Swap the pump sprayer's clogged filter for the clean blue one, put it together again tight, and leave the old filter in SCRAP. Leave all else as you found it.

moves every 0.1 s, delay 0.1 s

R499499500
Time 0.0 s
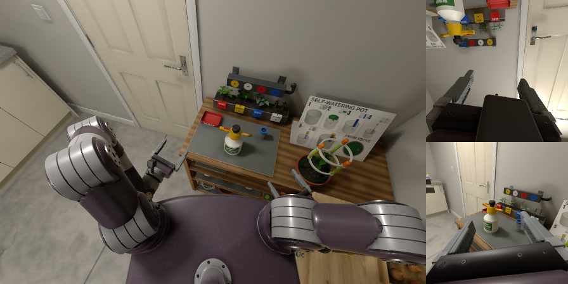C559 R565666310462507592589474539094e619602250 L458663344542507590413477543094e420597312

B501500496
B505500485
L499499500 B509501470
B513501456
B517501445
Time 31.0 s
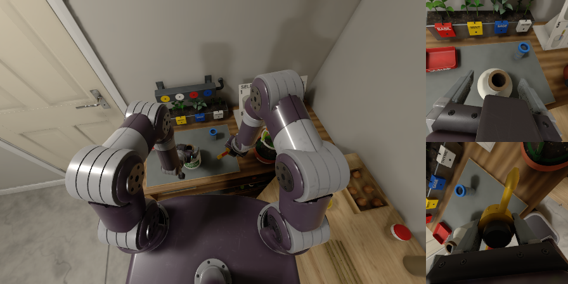C559 R521688352491593536583528451062e530567318 L466691358511573568599500483094e459579314

L502488498482500503500
L502489498483500503500
L501492499488500502500
L500494499493500501500
L500497499496500501500
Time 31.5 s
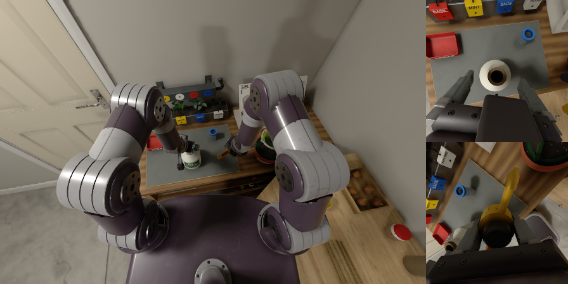C559 R521688352491593536583527451062e530567318 L467686356507589544599500484094e460568312

hold
hold
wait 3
R499498498 L499500500
R499498497
hold
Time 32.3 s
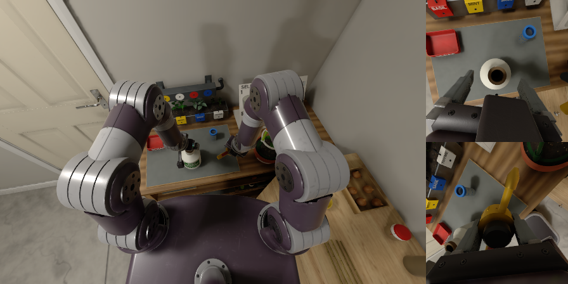C559 R521688352491593536583527451062e530566317 L467686357507590543599500484094e460568313

hold
hold
L500502500500501500470
L501505501
L502510503
L503514505
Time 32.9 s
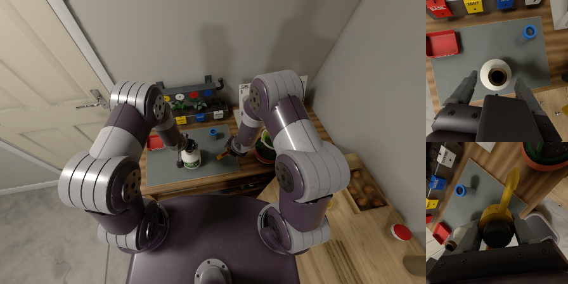C559 R521688352491593536583527451062e530566317 L467688358507590543599500483064e460571314

L502514505
L502511504
L501507502
L501503500
L500501499
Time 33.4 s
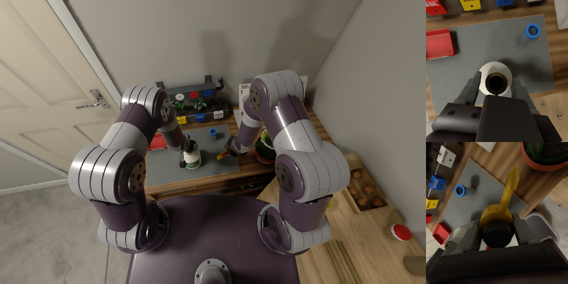C559 R521688352491593536583527451062e530566317 L468694360507590543599500483064e461576318

hold
hold
L500499499501500500477
hold
hold
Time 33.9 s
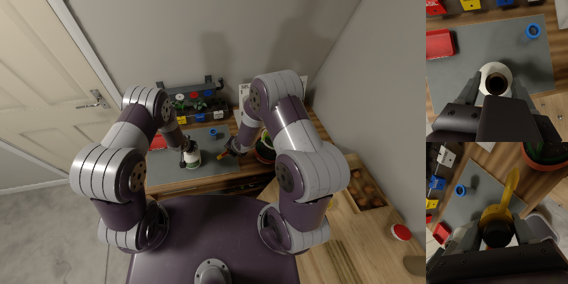C559 R521688352491593536583527451062e530566317 L468695360507590543599500483047e461576318

hold
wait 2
L500495500
L500490499
L500481499
L501471499
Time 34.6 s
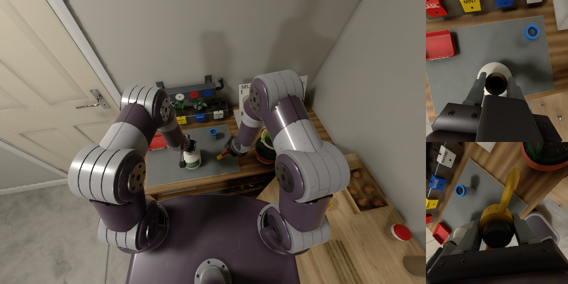C559 R521688352491593536583527451062e530566317 L468690360507590544599500483045e460573316

L501462499
L500458500
L497461502
L492470504499498500500
L481487510499494500500
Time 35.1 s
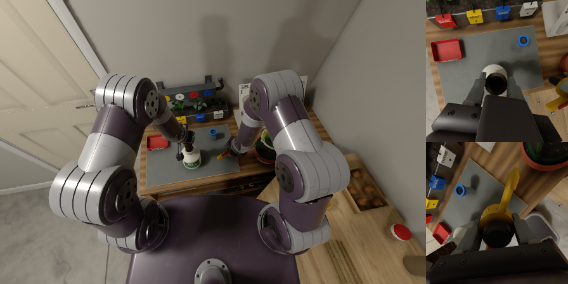C559 R521688352491593536583527451062e530566318 L467672361507590544599500483045e458558306

L471505517500491500500
R500499500 L463518520500490500500
L459524521501489500500
L458526522501488500500
L457526522501489501500
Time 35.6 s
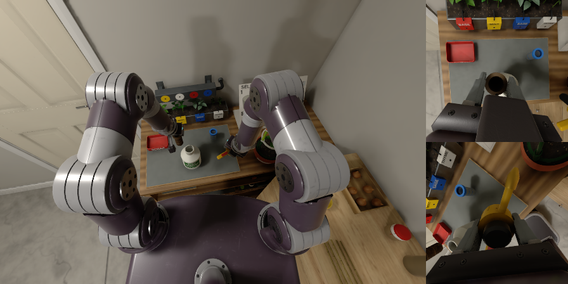C559 R521688352491593536583527451062e530566317 L450679371500590543600499500045e450567316

L457526521501490501500
L458526521501490500500
L458526522501490500500
L458526522500491501500
L460525520500492501500
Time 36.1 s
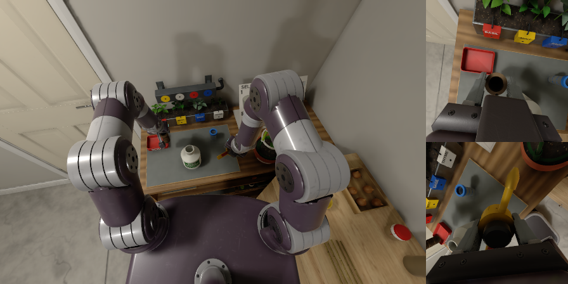C559 R521688352491593536583528451062e530566317 L428693383492590543598499519045e438583326

L463523518501493501500
L472517513501495500500
Re500500499 L481510508501497500500e489514508
L490504503
hold
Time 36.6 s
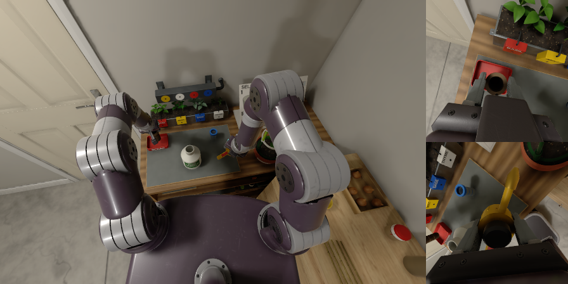C559 R521688352491593536583527451062e531567317 L414703391488590542596500528045e432594330

hold
L501499499500500500500
hold
L500502499
L500506499
